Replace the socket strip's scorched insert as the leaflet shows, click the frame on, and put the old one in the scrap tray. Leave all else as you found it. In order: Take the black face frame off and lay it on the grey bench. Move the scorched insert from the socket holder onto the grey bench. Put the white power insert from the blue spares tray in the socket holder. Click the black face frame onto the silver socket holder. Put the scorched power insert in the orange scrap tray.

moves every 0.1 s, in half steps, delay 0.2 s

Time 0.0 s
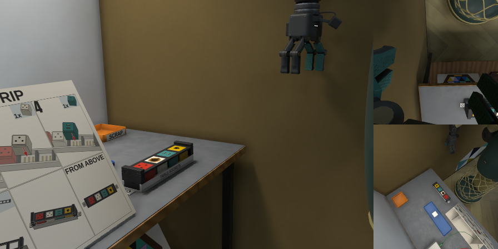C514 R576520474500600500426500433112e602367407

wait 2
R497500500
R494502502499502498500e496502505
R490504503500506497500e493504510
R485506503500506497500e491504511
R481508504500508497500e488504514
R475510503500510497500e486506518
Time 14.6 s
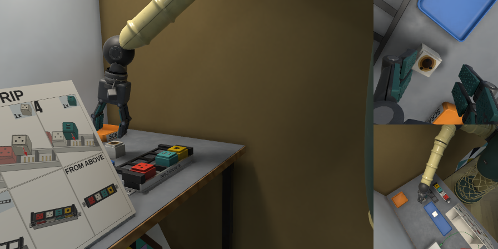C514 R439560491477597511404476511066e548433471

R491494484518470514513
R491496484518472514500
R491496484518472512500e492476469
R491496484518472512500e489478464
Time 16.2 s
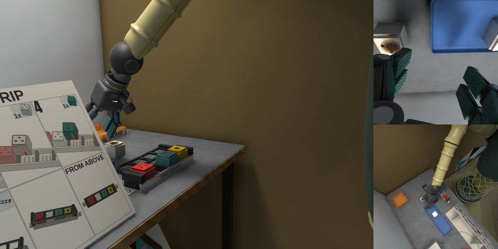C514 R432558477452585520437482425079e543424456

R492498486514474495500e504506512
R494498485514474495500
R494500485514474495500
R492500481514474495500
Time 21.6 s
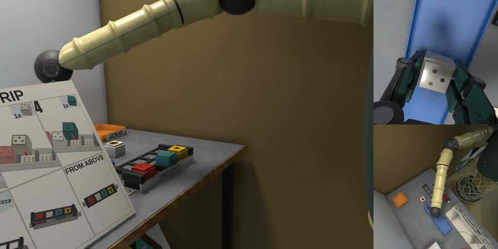C514 R419566449499600500586501449044e531465467

R571452528
R584476531500504500500
R573490526502510506500e563454551
R549498517503516510500
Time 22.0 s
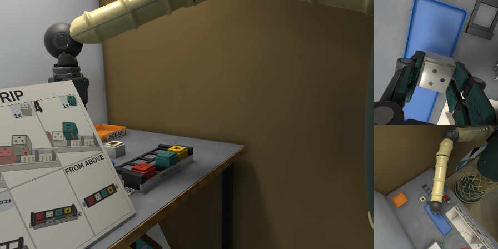C514 R431553453499600501586501449044e543452476

R526500509502524516500
R515500504502528520500
R513498505504530522500
R513496505501528522500
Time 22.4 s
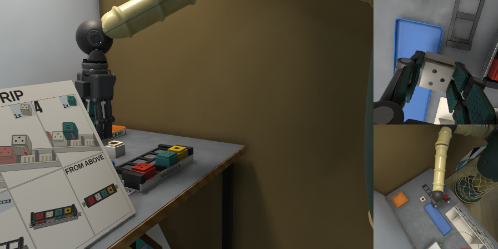C514 R440553456489599503577511437044e552443481

R512498503501528522500e521460495
R512500503499528523500
R511498502498528521500
R513496501497528520500
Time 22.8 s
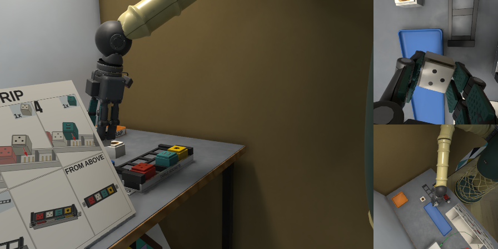C514 R443553457474596509558523422044e557433479

R514498502494528516500
R512498503494526512500
R513498505491526509500e504476482
R514498502490528507500e503482488
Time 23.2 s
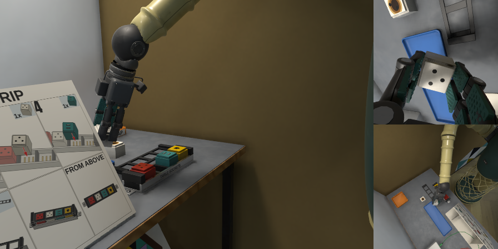C514 R446553458463592512537527411044e558424474

R516500501491528504500
R513498501490526503500
R513500501490526503500
R514500502490526503500
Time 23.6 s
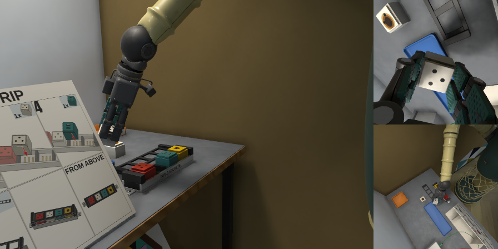C514 R449552459461591514516521404044e559420471

R516498501490526503500e504488492
R514498500488526504500e505488494
R514500500488526504500e503488490
R513500501490526503500e502486489
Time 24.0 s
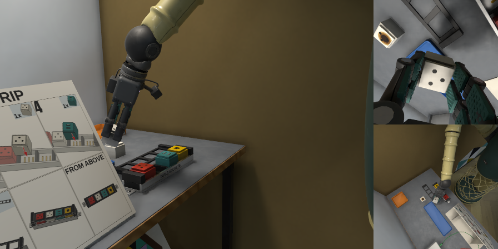C514 R452552459462591514496513401044e559417468

R513498501491528504500e501486487
R514498500491528504500e501486484
R514500500488526504500e501486484
R514500500488526504500e501486484
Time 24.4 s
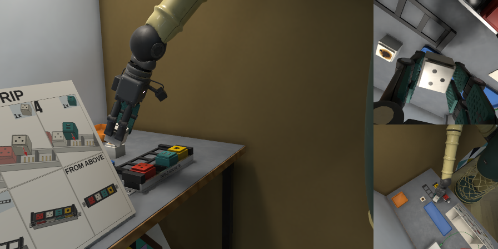C514 R455552459461591514475504403044e559414465

R513498498490526503500
R513498498490526503500
R513500498490526503500
R515500497488526504500
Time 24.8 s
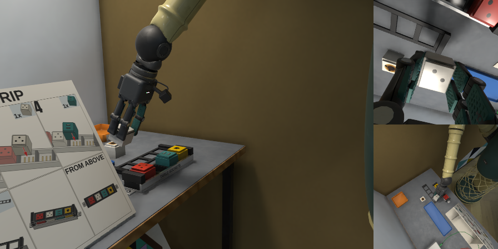C514 R458552459462591514456495410044e559411462

R515498497488528504500e499484478
R515498497490528503500e496484478
R514500495490526503500e496486478
R512500496491526504500e497486475
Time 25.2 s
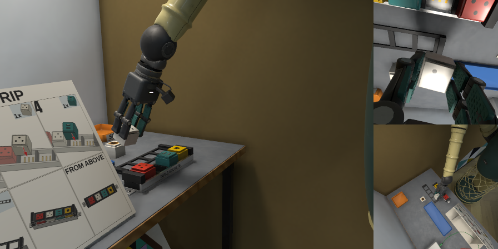C514 R461552458462592514439486422044e559407457

R512500496491526504500e497486475
R513498493488526504500e496486473
R511498492488526504500e495486472
R513500493490526503500e496488474
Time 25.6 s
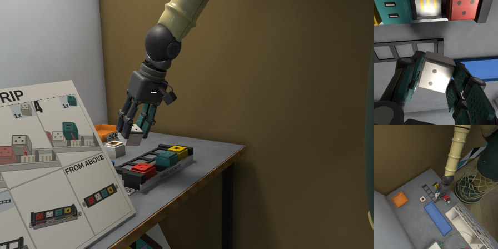C514 R464552457462592514425479438044e558404451

R513500493490526503500e495488472
R513498493488528504500e496488471
R511498492488528504500e497488472
R513500491490526503500e497490475
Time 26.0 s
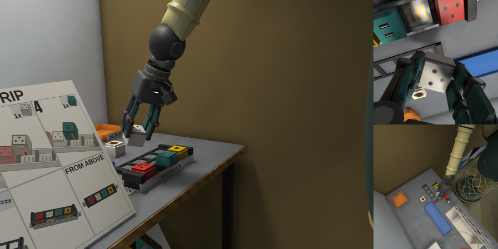C514 R466552456463592514414472457044e557401444

R511500492491526504500e496490474
R513498493488526504500e498492480
R513498493487526502500e501494492
R514500492487526499500e508498511
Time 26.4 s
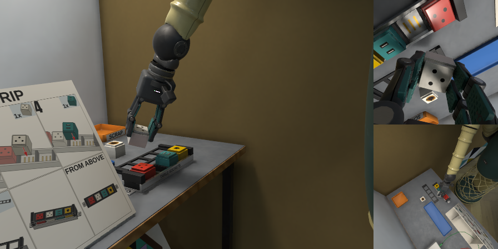C514 R469552454463592514409466478044e556399438

R514502492487528495500e513504532
R513502493486528490500e517510547
R511504492485526486500e518518559
R513504493486526483500e515522558
